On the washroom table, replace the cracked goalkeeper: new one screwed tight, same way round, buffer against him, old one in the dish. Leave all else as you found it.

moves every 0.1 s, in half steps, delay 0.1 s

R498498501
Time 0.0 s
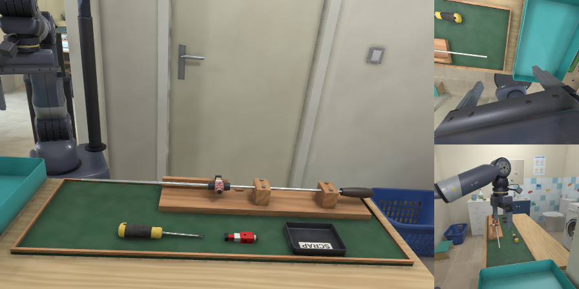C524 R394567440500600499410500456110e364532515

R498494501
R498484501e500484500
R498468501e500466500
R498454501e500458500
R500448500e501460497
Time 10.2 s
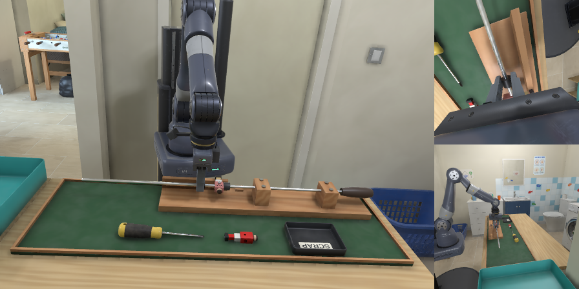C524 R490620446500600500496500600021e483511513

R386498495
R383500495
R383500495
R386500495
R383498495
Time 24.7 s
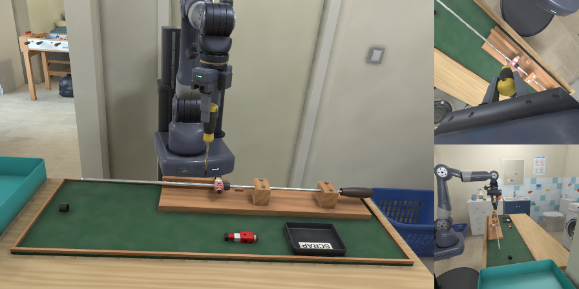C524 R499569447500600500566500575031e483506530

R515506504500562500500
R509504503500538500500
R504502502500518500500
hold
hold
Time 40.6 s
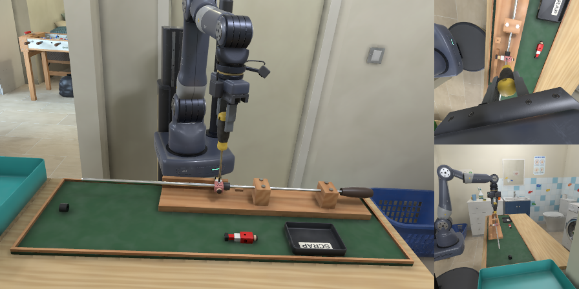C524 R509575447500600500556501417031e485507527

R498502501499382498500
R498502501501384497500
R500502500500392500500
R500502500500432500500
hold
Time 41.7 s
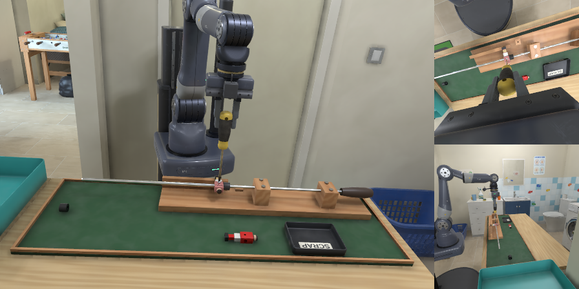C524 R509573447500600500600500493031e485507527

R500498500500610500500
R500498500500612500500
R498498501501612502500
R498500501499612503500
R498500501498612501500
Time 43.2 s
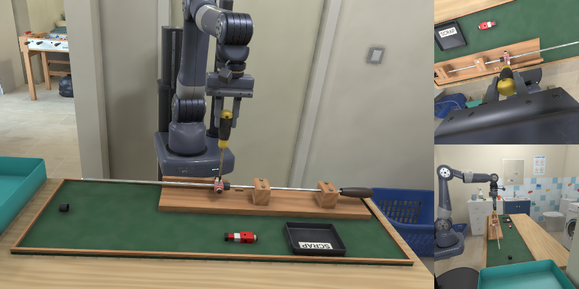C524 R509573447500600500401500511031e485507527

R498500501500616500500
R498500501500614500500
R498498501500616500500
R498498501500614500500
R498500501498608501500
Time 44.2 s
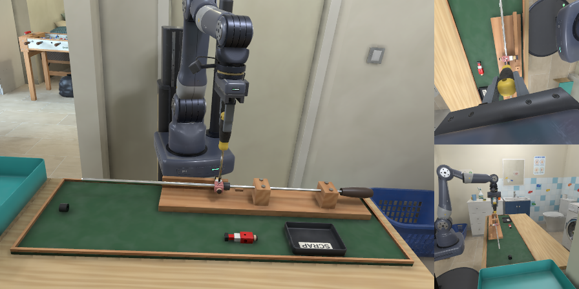C524 R509574447500600500459500591031e485507527

R497502499501386497500
R499502498502384499500
R500502500500384500500
R500502500499382498500
R498502501499384498500
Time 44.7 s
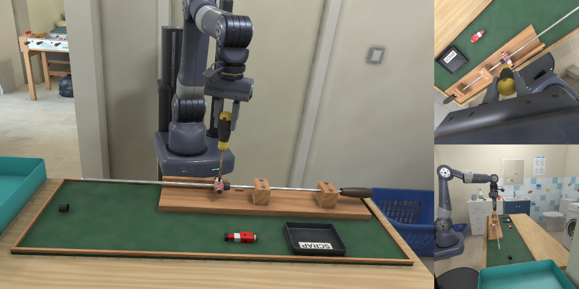C524 R509574447500600500400500507031e485507527

R500502500499386498500
R500502500499384498500
R500502500500382500500
R500502500501384497500
R500502500501382497500
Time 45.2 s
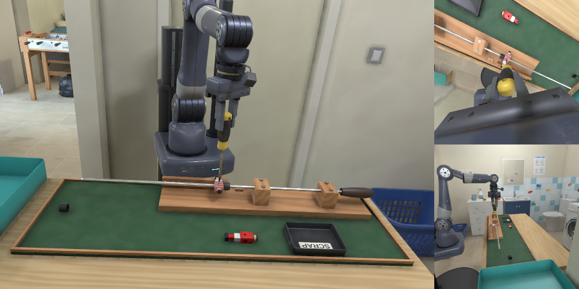C524 R509574447500600500445500416031e485507527

R500502500501384497500
R500502500499384498500
R500502500501382497500
R500502500501386497500
R500502500499384498500
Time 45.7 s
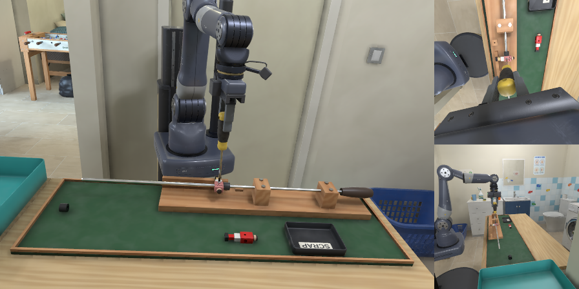C524 R509574447500600501547501412031e485507527

R501502502499382498500
R500502500501382497500
R500502500502382499500
R498502501501392497500
R498502501499432498500
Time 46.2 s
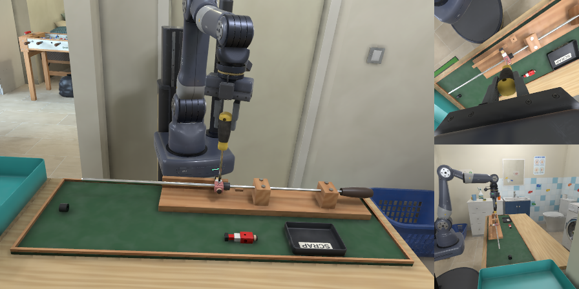C524 R509574447499600500600501496031e485507527

R498502501500472500500
hold
hold
R498496501
R498490501500508500500
R498488501500548500500
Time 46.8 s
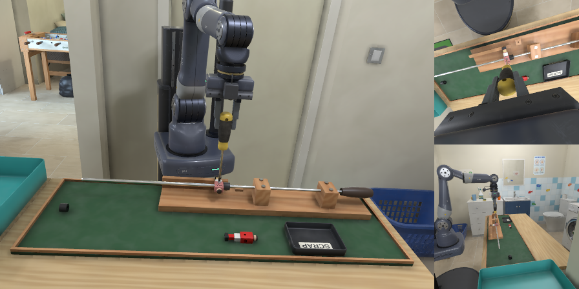C524 R509574447499600500600501508031e485507527

R500494500500590500500
R500498500500610500500
R498498501500612500500
R498498501500612500500
R498500501501614502500
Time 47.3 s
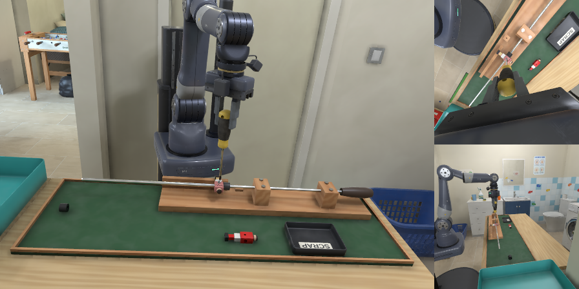C524 R509573447500600500570500428031e485507527

R500500500501612502500
R500498500498614501500
R498498501498614501500
R498498501500616500500
R498500501500614500500
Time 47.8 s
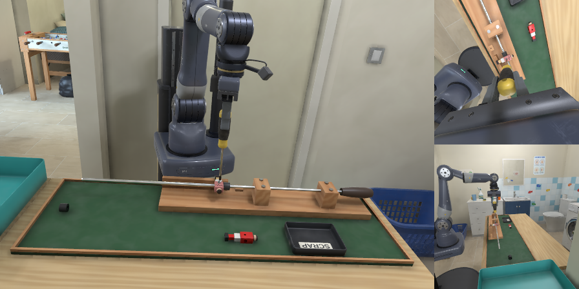C524 R509573447500600500470500405031e485507527

R498500501500612500500
R498498501500614500500
R500498500501614502500
R500498500501616502500
R498500501500616500500
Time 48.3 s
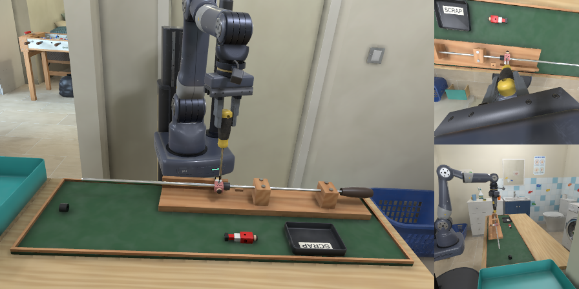C524 R509573447500600500405500469031e485507527

R498498501498614501500
R498498501498614501500
R500498500500612500500
R498500501500612500500
R498500501500614500500
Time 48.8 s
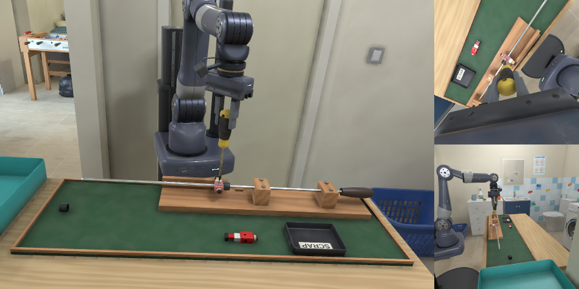C524 R509573447500600500435500576031e485507527

R498500501498608501500
R498506501500568500500
R498512501500516500500
R498508501500456500500
R500502500500410500500
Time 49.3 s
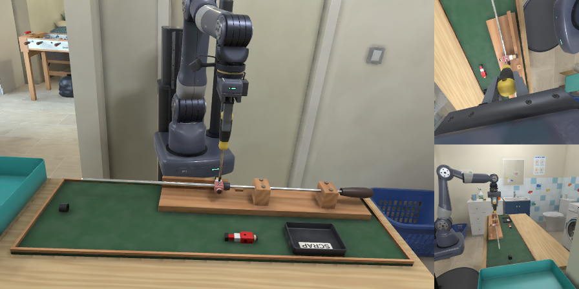C524 R509574447500600500485500599031e485507527

R500502500500388500500
R500502500500384500500
R498502501499382498500
R497502499499384498500
R499502498500386500500
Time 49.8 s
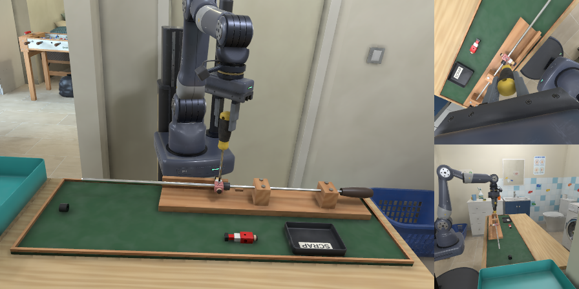C524 R509574447500600500412500548031e485507527

R499502498500386500500
R500502500499382498500
R500502500499382498500
R500502500499382498500
R500502500499384498500
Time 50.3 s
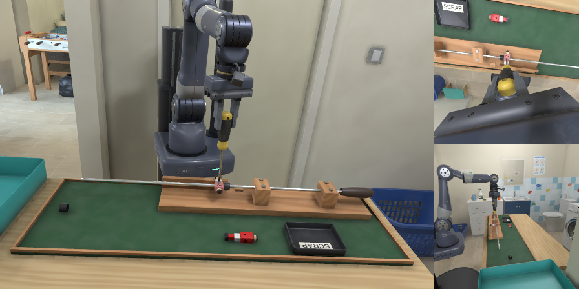C524 R509574447500600500421500438031e485507527

R500502500501382497500
R500502500501384497500
R500502500501382497500
R500502500499386498500
R500502500499382498500
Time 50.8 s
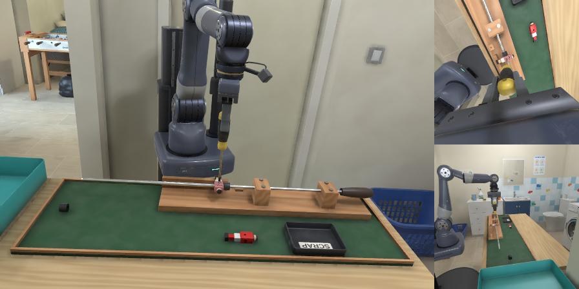C524 R509574447500600501517501401031e485507527

R500502500501384497500
R500502500501382497500
R500502500499384498500
R499502503499386498500
R500502500501392497500
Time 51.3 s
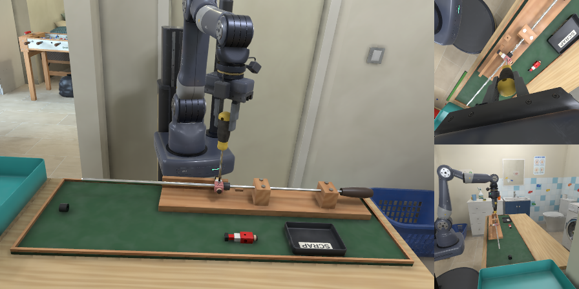C524 R509574447499600500591501458031e485507527

R500502500502430499500
hold
hold
R498502501499498498500
hold
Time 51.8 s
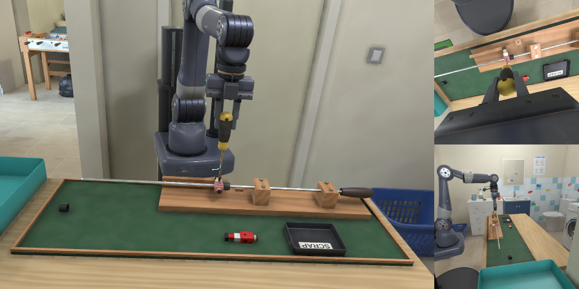C524 R509574447499600500600501508031e485507527

hold
R500496500
R500490500500508500500
R498488501500546500500
R498494501500590500500
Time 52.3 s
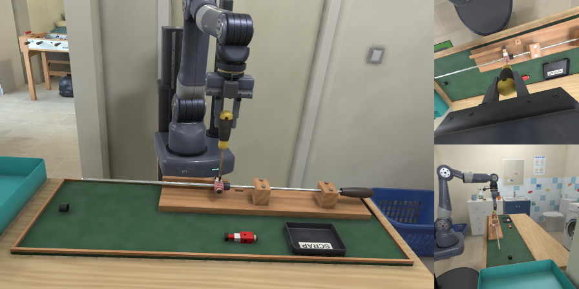C524 R509573447500600500600500493031e485507527

R498498501500608500500
R498500501500614500500
R498498501501614502500
R500498500501612502500
R500500500498614501500
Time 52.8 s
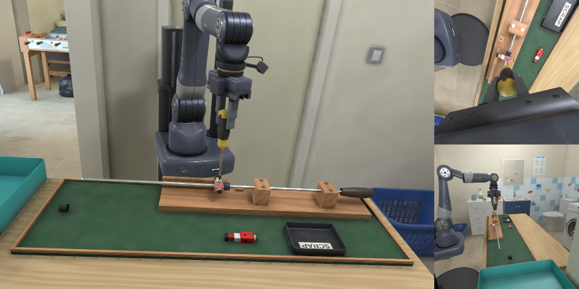C524 R509573447500600501544501410031e485507527

R498500501498614501500
R498498501500614500500
R498498501500616500500
R498498501500614500500
R498498501500614500500
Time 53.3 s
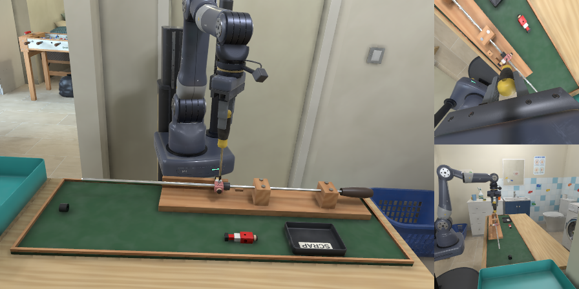C524 R509573447500600500442500418031e485507527

R500498500500614500500
R500500500501616502500
R498500501501614502500
R498498501500616500500
R498498501498612501500
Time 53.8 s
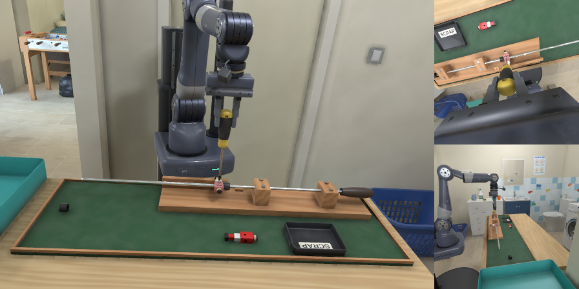C524 R509573447500600501400500501031e485507527

R498500501498614501500
R500500500500614500500
R500498500500616500500
R498498501500614500500
R498500501498606501500
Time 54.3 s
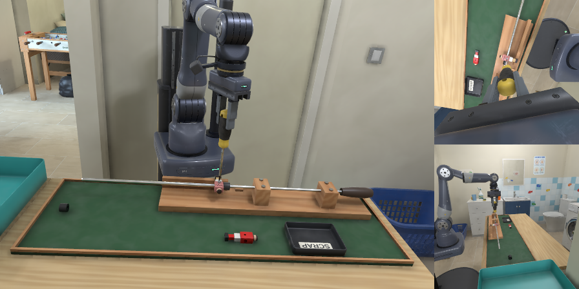C524 R509573447500600500453500589031e485507527

R498506501500564500500
R498512501500516500500
R498510501500458500500
R498502501500410500500
R500502500500388500500
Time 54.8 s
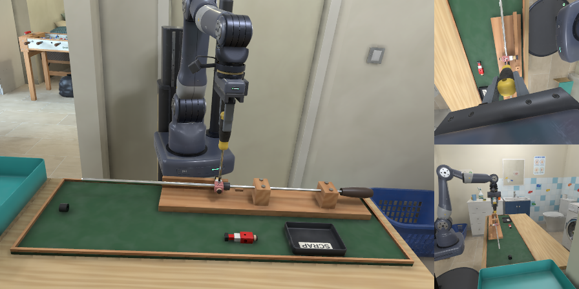C524 R509574447500600500459501591031e485507528

R500502500500384500500
R498502501500382500500
R497502499500384500500
R497502499500384500500
R499502498500384500500
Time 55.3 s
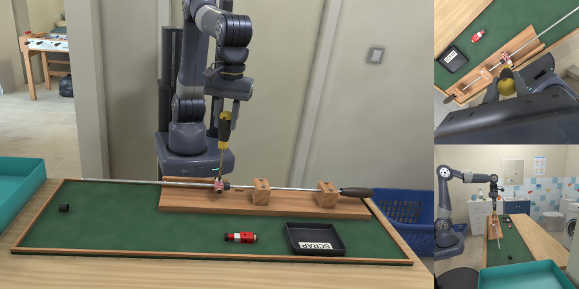C524 R509574447500600500400500507031e485507527

R500502500500386500500
R500502500499384498500
R498502501499384498500
R498502501499384498500
R500502500500384500500
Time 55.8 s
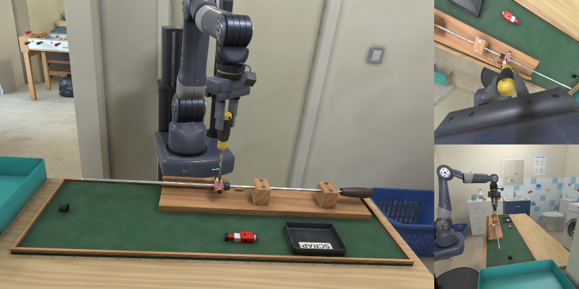C524 R509574447500600500436500423031e485507527

R499502498502382499500
R499502498502382499500
R498502501499384498500
R499502503499384498500
R500502500499382498500
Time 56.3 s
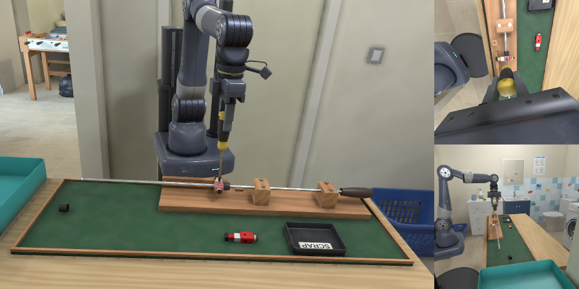C524 R509574447500600500547500412031e485507527

R500502500502384499500
R500502500502382499500
R498502501501382497500
R498502501499392498500
R498502501500432500500
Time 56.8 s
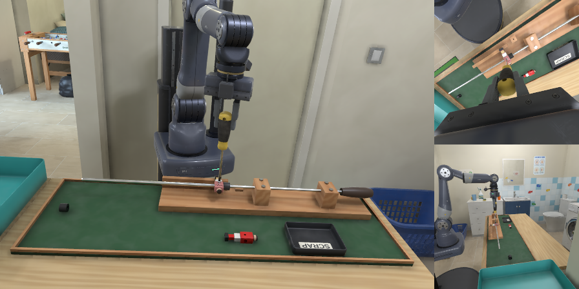C524 R509574447500600500599500488031e485507527

R500502500500474500500
hold
R498502501500498500500
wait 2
R500496500
R500490500500508500500
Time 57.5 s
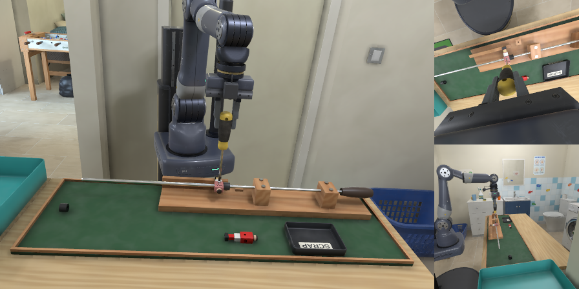C524 R509574447500600500600501508031e485507527

R498490501500548500500
R498494501500590500500
R498496501500608500500
R498498501500614500500
R498498501500614500500
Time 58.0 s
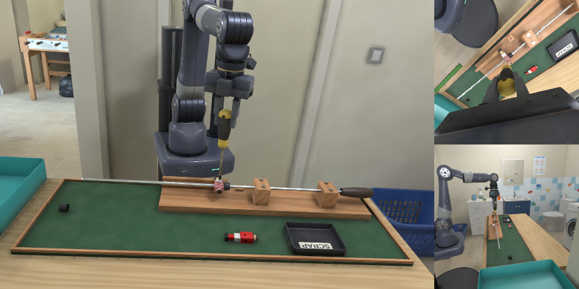C524 R509573447500600500584500445031e485507527

R500500500501616502500
R500500500501614502500
R500500500498612501500
R498498501498614501500
R498498501500614500500
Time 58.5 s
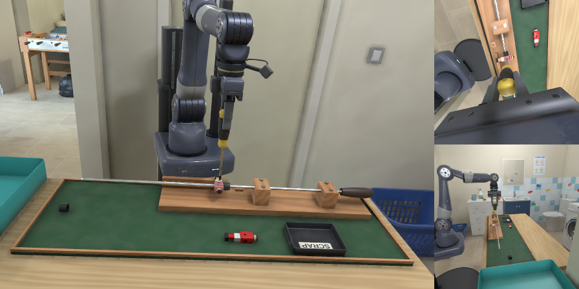C524 R509573447500600500492500400031e485507527

R498498501500616500500
R498498501500614500500
R498498501500614500500
R500500500500614500500
R500500500501616502500
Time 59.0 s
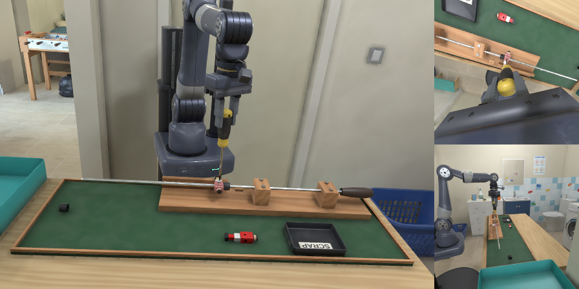C524 R509573447501600500414501449031e485507527

R498498501501616502500
R498498501500614500500
R498498501498612501500
R498500501498614501500
R500500500500614500500
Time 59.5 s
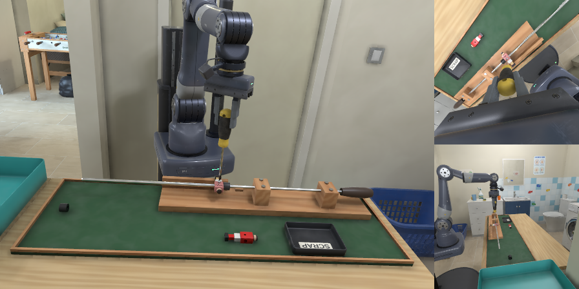C524 R509573447500600500414500552031e485507527

R498498501500614500500
R498500501500608500500
R498506501500566500500
R498512501500518500500
R498508501500458500500
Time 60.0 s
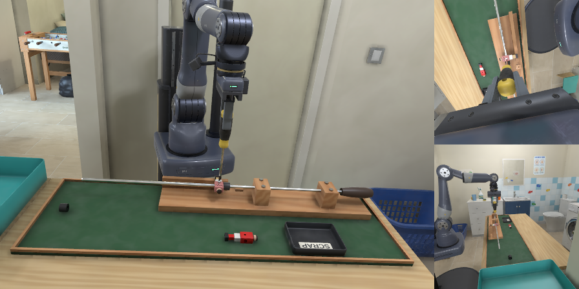C524 R509574447500600500491500600031e485507527

R500502500500410500500
R500502500500388500500
R498502501500384500500
R498502501500382500500
R497502499500384500500
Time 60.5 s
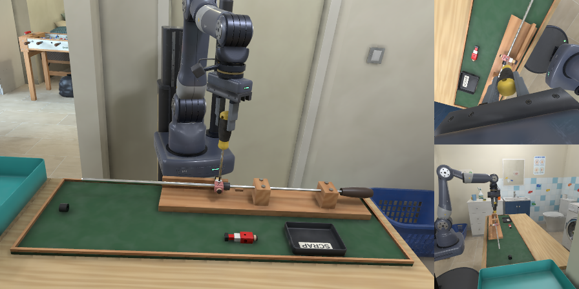C524 R509574447500600500418500557031e485507528

R499502498502384499500
R499502498500382500500
R498502501499384498500
R498502501499382498500
R500502500499384498500
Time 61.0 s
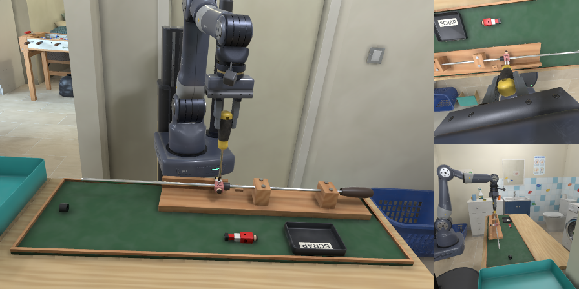C524 R509574447500600500406500466031e485507527

R500502500500384500500
R500502500500382500500
R500502500501382497500
R498502501501382497500
R498502501499384498500
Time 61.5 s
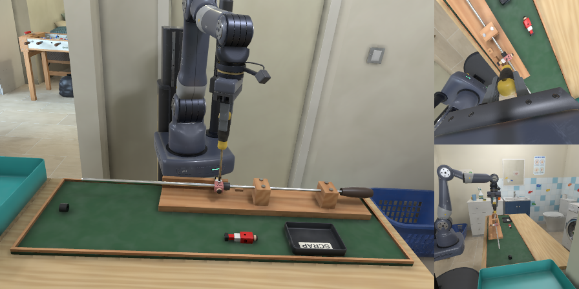C524 R509574447500600501485501401031e485507527

R500502500499382498500
R500502500502384499500
R500502500502382499500
R498502501499384498500
R498502501499384498500
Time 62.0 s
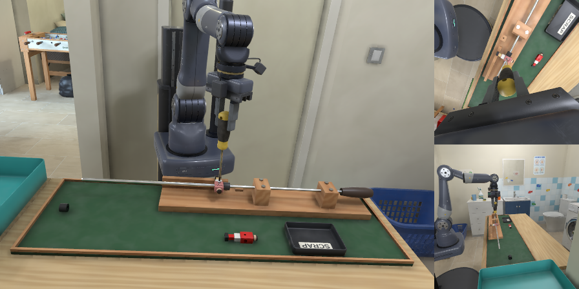C524 R509574447499600501579501439031e485507527

R500502500500390500500
R500502500500432500500
R498502501502474499500
R498502501
hold
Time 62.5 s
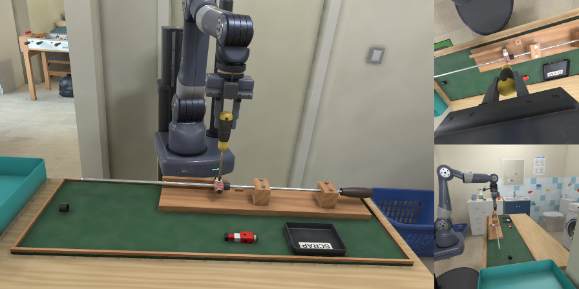C524 R509574447499600500600501508031e485507527

R498498501500500500506
R498484501500510500500
R498468501500522500500
R495466496501534497500
R489474491501550494500
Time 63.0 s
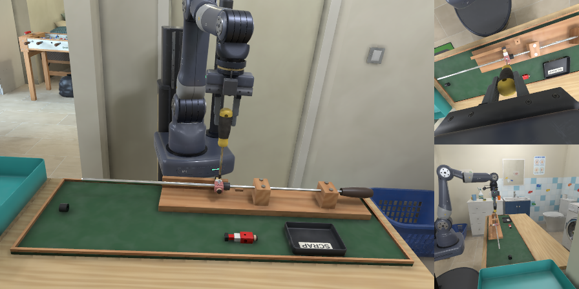C524 R509570447500600500600500497031e485507527

R480490482503570491500
R471504476505588487500
R468512471509598484500
R468514471512602485500
R468514471514602485500
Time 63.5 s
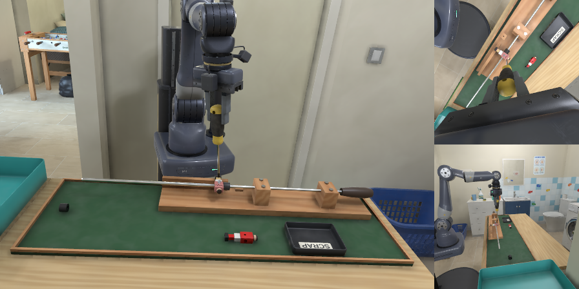C524 R502569441512599501569492428031e482508523

R469514473517600486500
R469516473522600485500
R468516471526600485500
R468516471529598485500
R469518473531598486500
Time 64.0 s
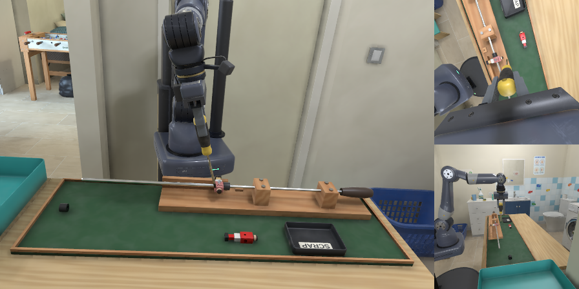C524 R494574433528596502483507402031e478510515

R469520473536598485500
R469518473539596486500
R469520473541594486500
R471520471544594487500
R472522473549592486500
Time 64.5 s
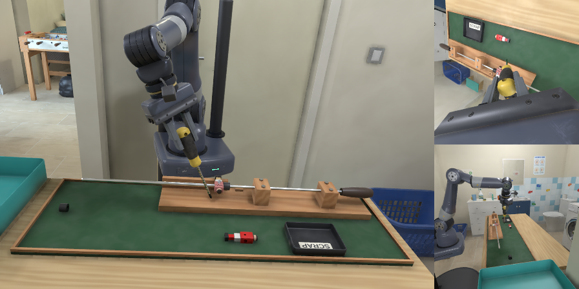C524 R486579425544590502418541460031e472515505

R472522473551590487500
R472524473553588488500
R474524472554586487500
R474524472560586486500
R474524472563582486500
